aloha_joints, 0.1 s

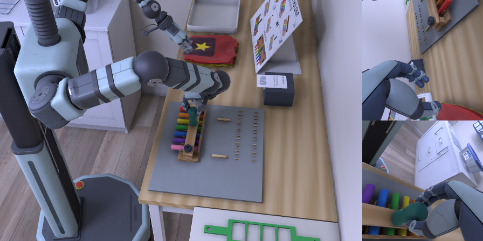R joints 116 3 24 75 -17 -63 -108, 475 -29 900, 0 0 -100, -71 71 0, 27, tips 11 19 104, 20 59 105, 5 59 105, -8 33 51. L joints 154 43 -12 125 -12 8 -111, 480 310 932, 45 27 -85, -50 86 0, 36, tips 13 -15 104, 20 -64 105, 5 -64 105, -8 -34 56. Torso joints 712. Base. Camera 379 -1062 1908, 4 70 -71, 100 -9 -4
[2.686, 0.758, -0.216, 2.181, -0.202, 0.141, -1.937, 0.45, 0.013, -0.015, 0.104, 0.020, -0.064, 0.105, 0.005, -0.064, 0.105, -0.008, -0.034, 0.056, 2.021, 0.047, 0.419, 1.316, -0.304, -1.095, -1.884, 0.33, 0.011, 0.019, 0.104, 0.020, 0.059, 0.105, 0.005, 0.059, 0.105, -0.008, 0.033, 0.051, 0.712, 0.000, 0.000, 0.000]

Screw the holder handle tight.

[2.685, 0.759, -0.217, 2.179, -0.203, 0.140, -1.938, 0.45, 0.013, -0.015, 0.104, 0.021, -0.064, 0.105, 0.005, -0.064, 0.105, -0.008, -0.034, 0.055, 2.079, 0.187, 0.506, 1.536, -0.140, -0.774, -1.698, 0.15, 0.014, 0.038, 0.099, 0.019, 0.053, 0.103, 0.005, 0.051, 0.102, -0.008, 0.033, 0.050, 0.713, 0.000, 0.000, 0.000]
